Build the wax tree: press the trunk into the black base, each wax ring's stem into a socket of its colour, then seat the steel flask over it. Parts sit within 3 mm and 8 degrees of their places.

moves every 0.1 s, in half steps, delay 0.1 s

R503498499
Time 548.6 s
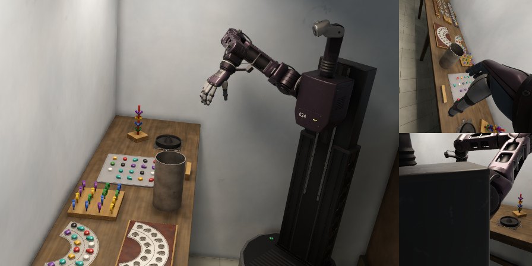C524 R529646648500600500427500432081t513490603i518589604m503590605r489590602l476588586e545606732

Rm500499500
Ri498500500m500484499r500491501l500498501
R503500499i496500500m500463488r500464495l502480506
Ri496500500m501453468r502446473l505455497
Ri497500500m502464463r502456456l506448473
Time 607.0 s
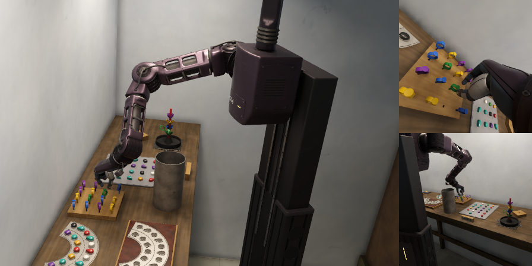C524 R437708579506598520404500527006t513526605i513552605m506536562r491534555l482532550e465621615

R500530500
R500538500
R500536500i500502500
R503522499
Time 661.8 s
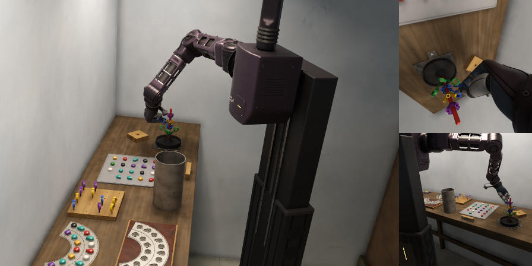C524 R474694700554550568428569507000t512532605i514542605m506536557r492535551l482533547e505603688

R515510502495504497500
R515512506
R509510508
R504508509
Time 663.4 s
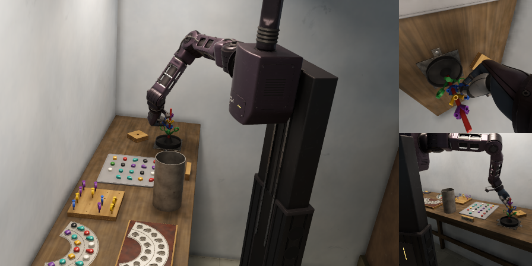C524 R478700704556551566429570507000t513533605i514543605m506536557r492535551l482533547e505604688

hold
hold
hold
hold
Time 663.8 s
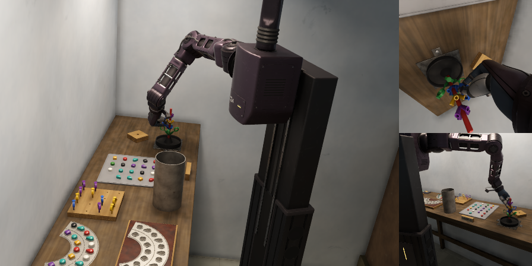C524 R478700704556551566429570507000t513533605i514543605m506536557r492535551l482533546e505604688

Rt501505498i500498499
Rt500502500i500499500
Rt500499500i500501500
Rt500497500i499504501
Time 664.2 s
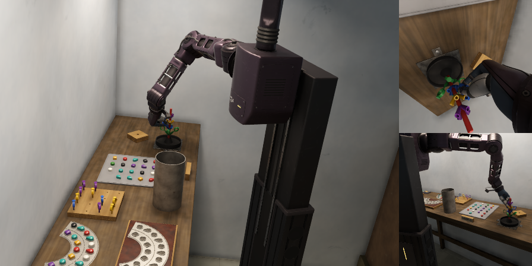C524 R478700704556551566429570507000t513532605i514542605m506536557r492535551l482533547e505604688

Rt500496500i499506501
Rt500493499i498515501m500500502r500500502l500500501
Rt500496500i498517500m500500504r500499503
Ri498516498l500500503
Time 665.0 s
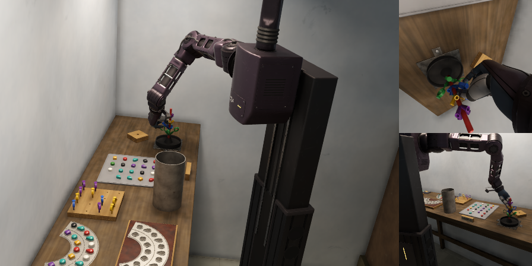C524 R478700704556551566429570507007t513526605i512556605m505536562r492534555l482533549e505604688

R498496495i500498500
R489486487
R478474474i500499500
R465462457497502501500
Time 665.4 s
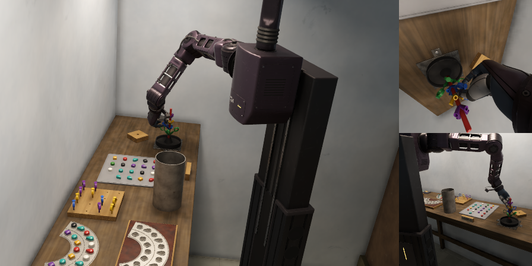C524 R477698702556551566429570506006t512527605i513553605m506536562r492534555l482533550e505604688

R456458443495502504500
R450468426491500508500
R449480416488500514500
R448490409485502514500
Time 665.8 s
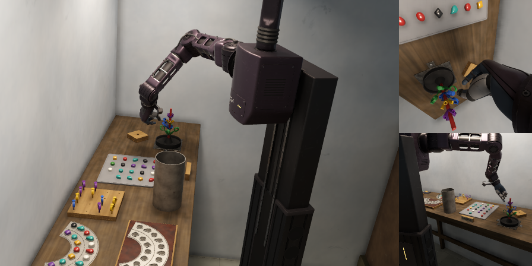C524 R467692689553557563425566503005t513527605i513552605m506536562r492534555l482533550e502603686

R446494405482502515500
R445496402481502517500
R446496401480500519500
R447496399480500519500
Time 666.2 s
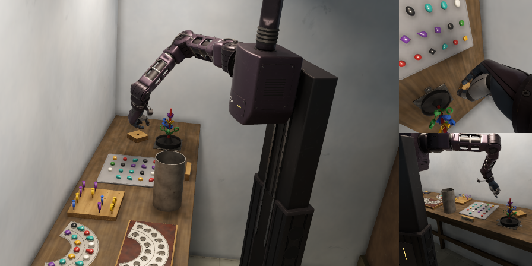C524 R457691671547569554418558497005t513527605i513552605m506536562r492534555l482533550e495604682

R449496395480500519500
R451498392480502519500
R455498389480500519500
R461500386483500518500
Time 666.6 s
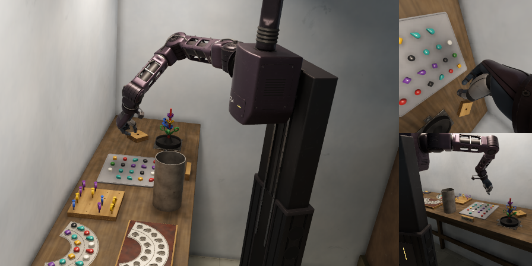C524 R448691653539580546413548491005t513527605i513552605m506536562r492534555l482533550e489605677

R467502383485498519500
R475504378484496521500
R480506376484496521500
R487508376485496519500e460522441
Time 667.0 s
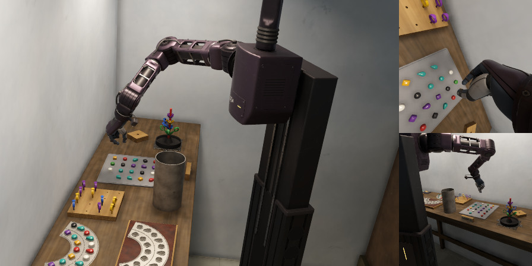C524 R441692631528588538408536485005t513527605i513552605m506536562r492534555l482533550e481608669

R490508375486496520500e458518432
R496510374489494519500
R498510373489494519500
R502512375489494519500
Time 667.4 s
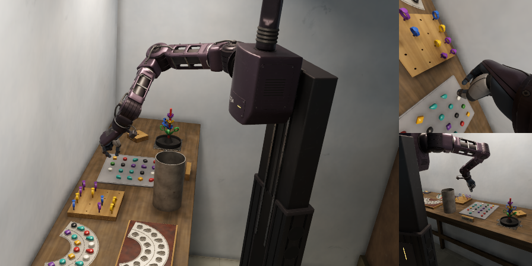C524 R438695604514594530404521479005t513527605i513552605m506536562r492534555l482533550e471614652

R502512375488494521500
R502512375488494521500e479534410
R503514377489494519500
R503530394491496516500
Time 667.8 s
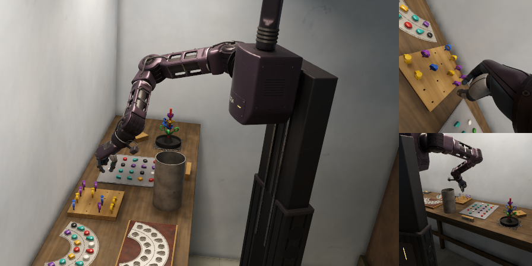C524 R437697583502597525403508475005t513527605i513552605m506536562r492534555l482533550e468620640

R503548417493496512500
R502554453495498509500
R502546480
R502528497
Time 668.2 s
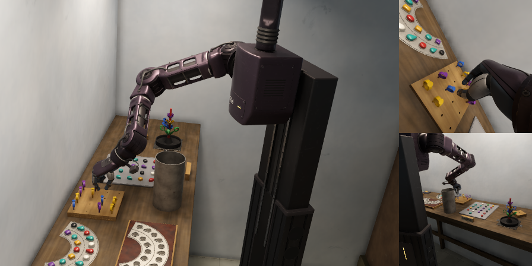C524 R437707569494598521404500473005t513527605i513552605m506536562r492534555l482533550e468629625

hold
hold
R503498499
hold
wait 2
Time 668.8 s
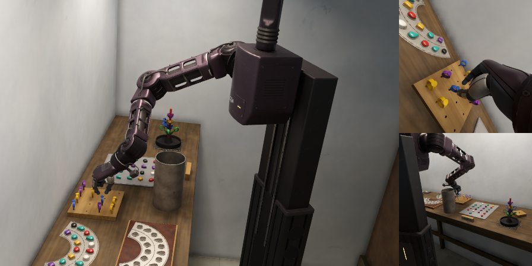C524 R437708569494598520404500473005t513527605i513552605m506536562r492534555l482533550e469630625

R503498502
hold
hold
hold
R503514499t500495500i500504500
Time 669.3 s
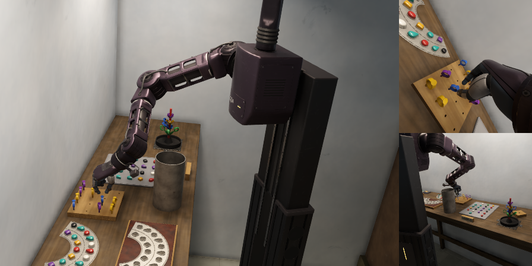C524 R437708569494598520404500473005t513527605i513552605m506536562r492534555l482533550e469630625

R503528499e504510489
R503538499t500496500
R503536499
R503524499
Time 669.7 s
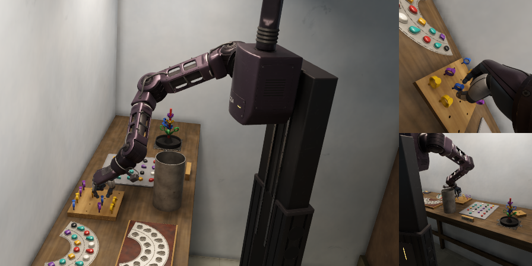C524 R437714569494598520404500473012t512522605i513556605m506536562r492534555l482533550e470633623

hold
hold
R503500499
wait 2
Rt500506500i500495500
hold
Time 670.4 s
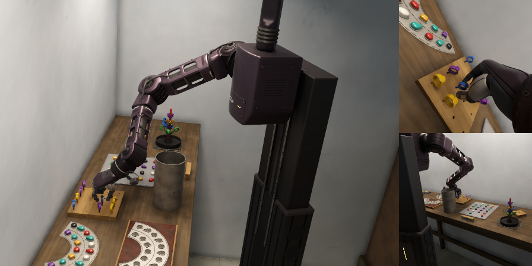C524 R437715569494598520404500473012t512522605i513556605m506536562r492534555l482533550e471634623

Rt500506500i500495500
Rt500506500i500494500
Rt500505500i501495500
Rt500505500i501494500
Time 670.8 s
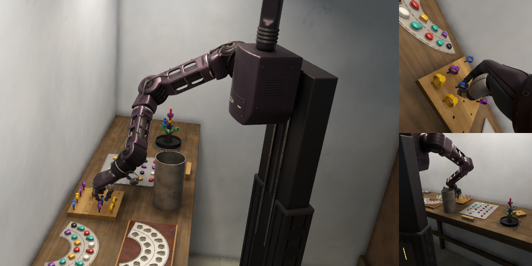C524 R437715569494598520404500473001t512530605i513549606m506536562r492534555l482533550e471634623

Rt500506500i501494500
Rt500503499i500496499
R503496499t501506498i501494498m500500498r500500499l501500499
R501486498t501507498r500500497l501500498
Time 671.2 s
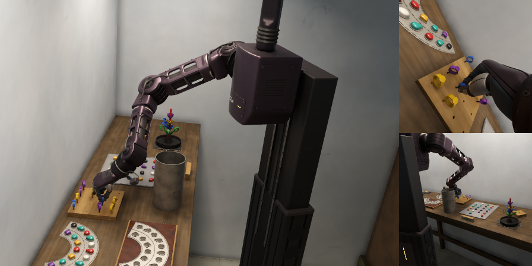C524 R437715569494598520404500473000t512533605i514544606m506536562r492534555l482533550e471634623

R501474498i501496499m500500497
R501458498l500500498
R503450499m500500498r499500498
R503454499
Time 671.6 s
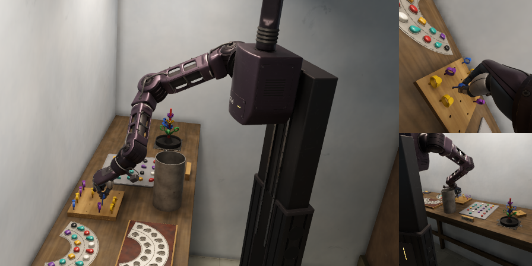C524 R437711569494598520404500473000t512533605i514543605m506536559r492534553l483533548e470632624

R503464499
hold
hold
R501498498
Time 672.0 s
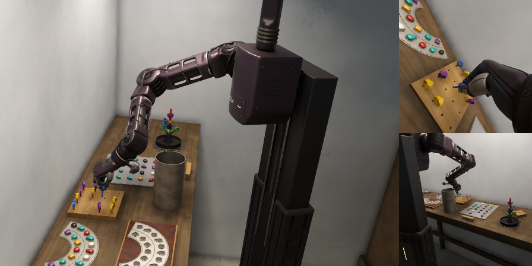C524 R437704569494598520404500473000t512534605i514543606m506536558r491534551l482533547e468628627

hold
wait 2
R507480499496500500500e495486509
R512462500491500500500e493476524
R520452502481498496500e496474544
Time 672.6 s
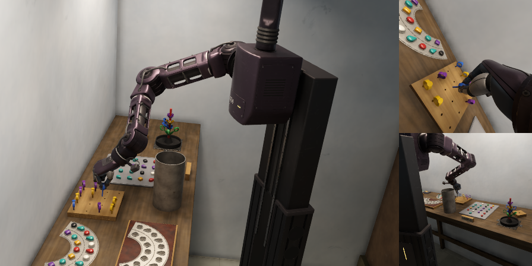C524 R438702569494598519404500473000t512534605i514543606m506536558r491534551l482533547e468628627

R529458505471498495500e504482562
R535462508463498493500
R538468510460498493500
R537472512457500494500
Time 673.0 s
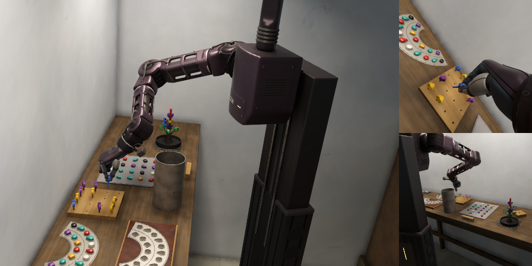C524 R444694570498600496404497472000t512534605i514543606m506536558r491534551l482533547e469623641

R535474520458500497500
R530474533458504501500
R525476549462508506500t502508498m500500499r500501499l500501499
R513482571471516516500
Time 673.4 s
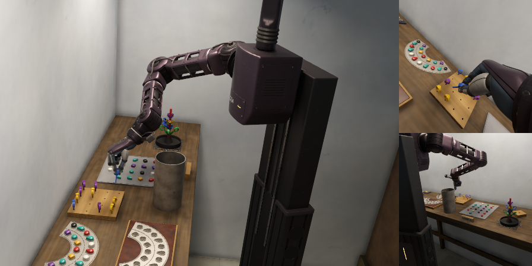C524 R449689575497595469403489476000t513534605i514543606m506536558r491534551l482533547e477625657

R500490590480522523500e560500580
R499502600490528526500e557500569
R502510602495534525500e554502556
R509520602498538520500e551508545
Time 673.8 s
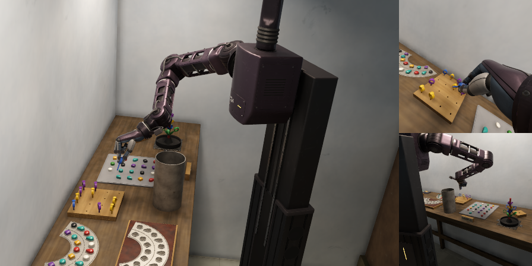C524 R449688593477590463404473495000t513534605i514544606m506536557r491535551l482534546e488625670

R516524601499538518500e543506534
R525530599501538514500
R528530596501540514500
R528532596502542513500e541518521
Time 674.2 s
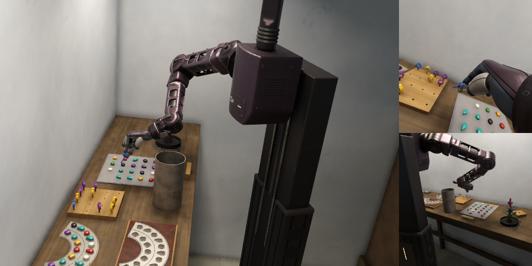C524 R452693613459587471409463519000t513534605i514544606m506536557r491535551l482534546e496626676

R529532595502540513500e550524521
R528532592502540513500e555528520
R528530589502538513500e572534522
R529526587504536509500e590536523
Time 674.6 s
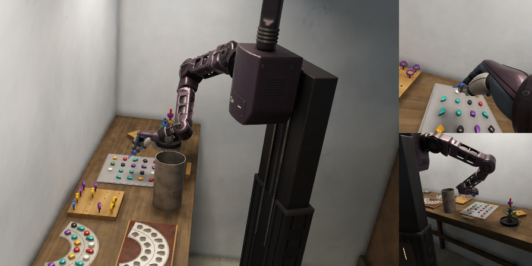C524 R457699631446583484420456541000t513534605i514544606m506536557r491535551l482534546e507632680

R534520590508536507500e604532524
R542512593512536502500e610524521
R551502597519534499500e614514518
R555490598525532493500e616506515
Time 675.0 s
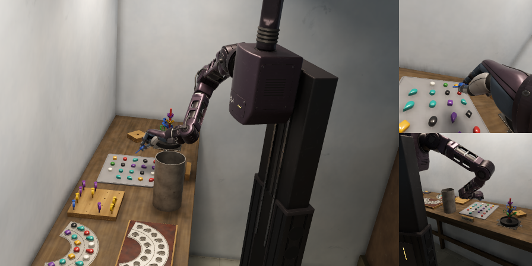C524 R464701649443582502432451554000t513534605i514544606m506536557r491535551l482534546e527636684

R560480593529528489500e613498511
R559476591531528485500e608494504
R558474588531526485500e602492498
R557474585529526484500e595492490
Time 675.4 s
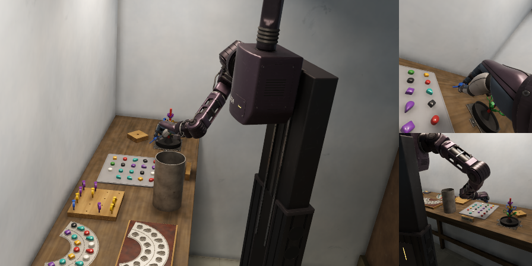C524 R476697668453584527437447556000t513534605i514544606m506536557r491535551l482534546e547635685

R558474584528526486500e588494486
R557474583528526486500e583496480
R554474579530526487500e580504472
R550480579528524486500e573510463
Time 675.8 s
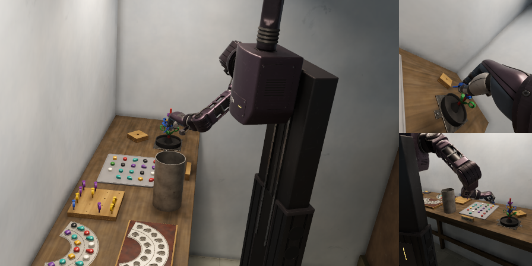C524 R488693684467581549441442556000t513534605i514544606m506536557r491535551l482534546e563634682

R544488577526522487500e561516461
R527502566519518490500e542524462
R506514547512512495500e520534465
R492516526e506530473
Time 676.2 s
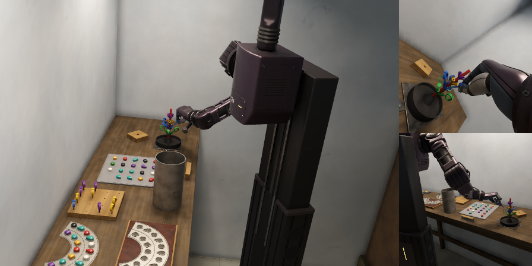C524 R494692697479576562443439556000t513534605i514544606m506536557r491535551l482534546e572636676

R492512509503502499500
hold
hold
hold
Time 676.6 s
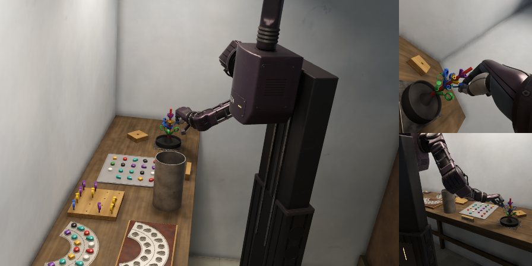C524 R493694700480575563444438555000t513534605i514544606m506536557r491535551l482534546e573640673

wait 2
R496498495
R494498494
hold
R498500496
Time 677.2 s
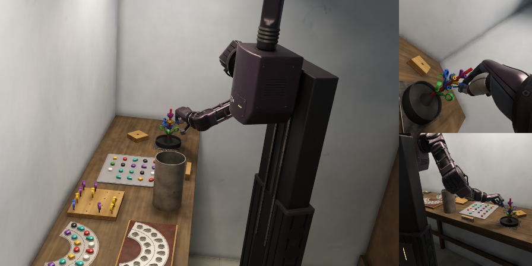C524 R493693699480575563444438555000t513534605i514544606m506536557r491535551l482534546e572641673

hold
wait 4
R496508500
R491518500500498500500e498518487
R491518504e500520484
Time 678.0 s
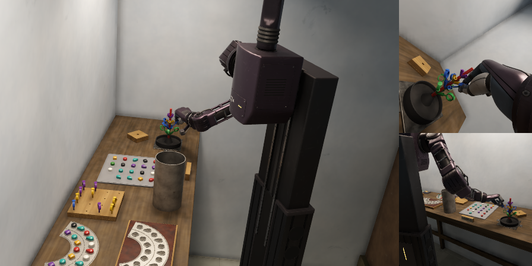C524 R492695699480575563444438555000t513534605i514544606m506536557r491535551l482534546e572642672

R492512507e503518483
R494506510e502512488
R494506510e502512488
R493506508e501512487
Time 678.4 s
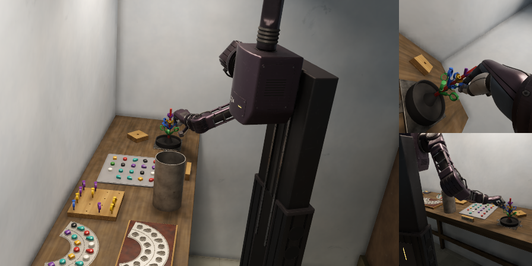C524 R491697701480575563444438555000t513534605i514544606m506536557r491535551l482534546e572645669

R494508503e499514486
hold
hold
hold
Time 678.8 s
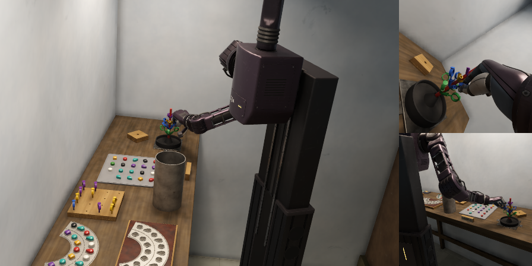C524 R490698702480575563443438555000t513534605i514544606m506536557r491535551l482534546e572647667

hold
hold
R495506502
R490510506
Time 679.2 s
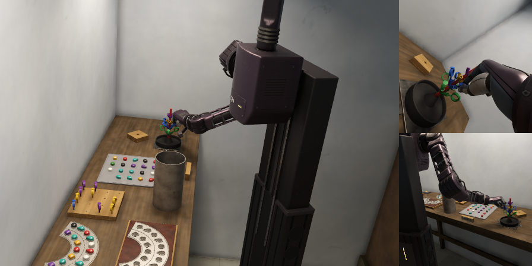C524 R490698702480575563443438555000t513534605i514544606m506536557r491535551l482534546e572647667

R491510504
hold
hold
hold
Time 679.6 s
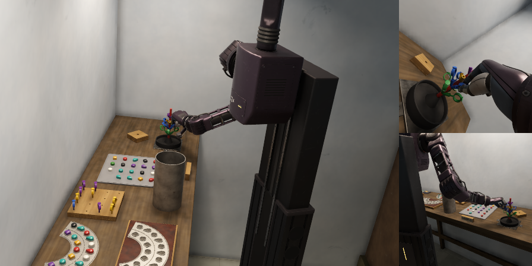C524 R489700703480575563443438555000t513534605i514544606m506536557r491535551l482534546e571648667

hold
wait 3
Rt501506498i500496499
Rt500503499i500498499
Rt500499500i500501500
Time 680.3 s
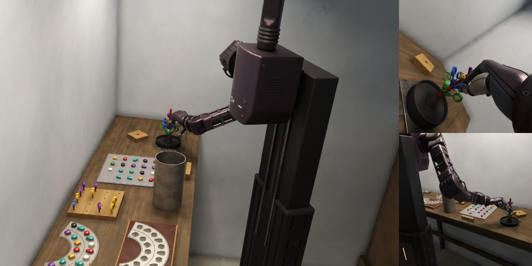C524 R489700703480575563443438555000t513534605i514544606m506536557r491535551l482534546e571648667

Rt500497500i500503501
R498500499t501496500i500506501
Rt500492499i498514501m500500502r500500502l500500501
Rt500494499i498515499m500500503
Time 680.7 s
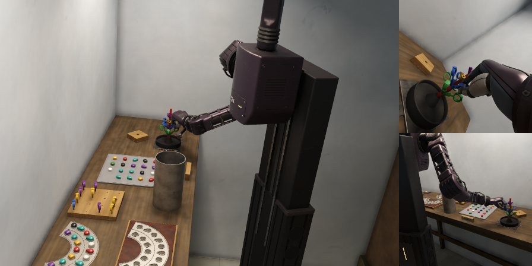C524 R489700703480575563443438555000t513530605i514544606m506536557r491535551l482534546e571648667

Rt500497499i498515498m500500504r500500503
Ri500503498l500500501
Rt500501500i500500499l500500501
Ri500498500r500500501l500500501
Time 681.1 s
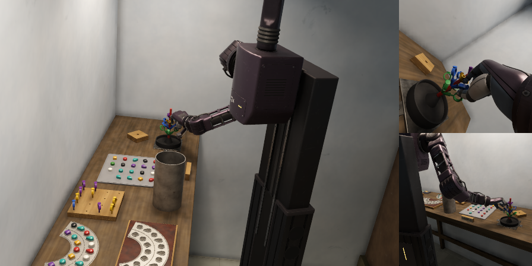C524 R490700703480575563443438555007t513526604i513555605m506536561r491535554l481534548e571648667

Ri500498500l500500501
Ri500498500m499501501r500500501
Rm499501502l501500501
Rr500499501
R501488489
R508472477i500499501l500499501
R511460456498498496500e532494484
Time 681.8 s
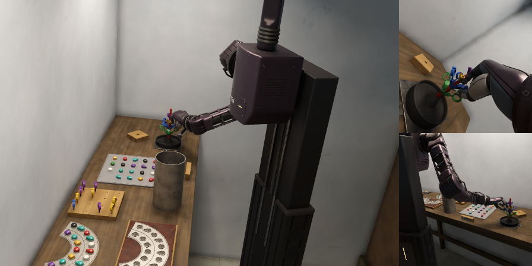C524 R490698702479575563444438555006t513526605i513553605m505537563r491534555l482534549e572647667

R508458438496492495500i500499500e536496477
R486474423493482492500
R460500420492474486500m500500499
R441520418487468483500
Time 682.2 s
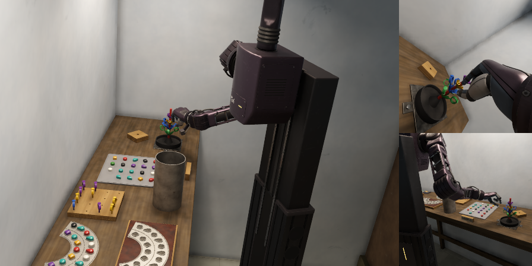C524 R490692691478578559437442553006t513526605i513552605m505537563r491534555l482533550e577647664

R434528417485466482500e452510524
R435528413485464482500e444510526
R436528411486464480500e438512525
R435528413486464480500e431512521
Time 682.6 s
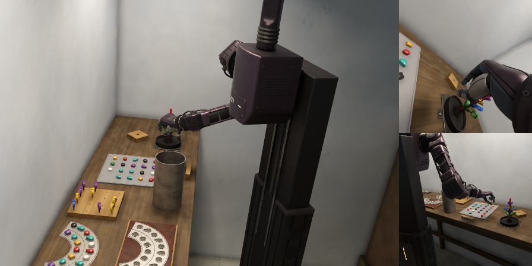C524 R476699673476586545419457539006t513526605i513552605m505537562r491534555l482533550e566650668

R433528412485464482500e426512518
R431528411485464482500e419512517
R431528411485464482500e415512512
R432528409486464480500
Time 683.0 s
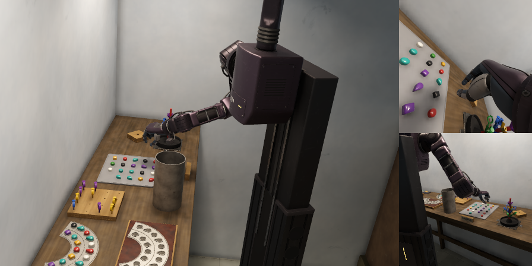C524 R464704658477592532408469525006t513526605i513552605m505537562r491534555l482533550e555652671

R431528406485464482500
R432524402485466482500
R432518397487468483500
R434512394489470487500
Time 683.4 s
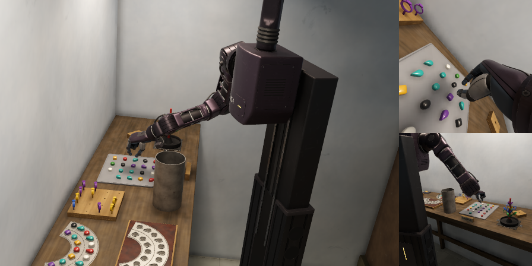C524 R450709637484597518402483503006t513526605i513552605m505537562r491534555l482533550e534656668

R437508391492474491500
R442502387495478493500
R446494384497480494500
R450488382499484497500
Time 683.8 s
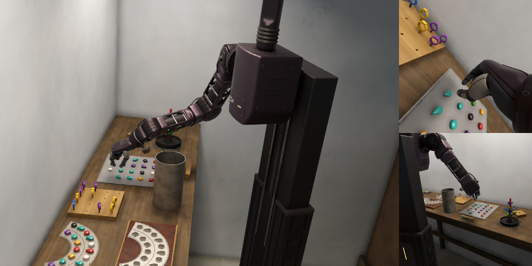C524 R440711619487598512401488490006t513526605i513552605m505537562r491534555l482533550e522660661

R452482381500488500500e435518420
R455478380502490504500e439514413
R455474380504492505500
R458472380505494507500
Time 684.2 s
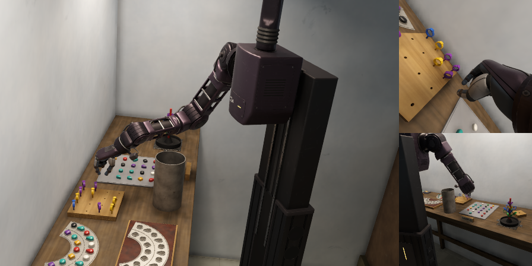C524 R429707594485598512403488481006t513526605i513552605m505537562r491534555l482533550e507664641

R459472381505494507500
R460472379503494506500
R459474381504494505500e446476401
R465492391504494505500e453470409
